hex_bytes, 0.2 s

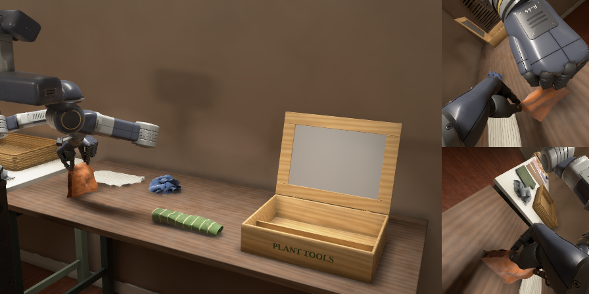R -626 587 1851, 12 98 17, -88 3 47, 0, tips 13 38 124, 17 51 125, 6 45 63, -10 43 56, -22 42 51. L -579 586 1944, 3 100 -1, -89 3 46, 0, tips 14 -40 126, 17 -52 126, 6 -45 63, -10 -43 56, -22 -41 51. Base. Camera 1538, 1 25 97, 100 -2 0

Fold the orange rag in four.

81E8AC86888A8077F4FE88008008008008008008008008008008008008008008007F88AD8718918057FBFFF800800800800800800800800800800800800800800800800800800
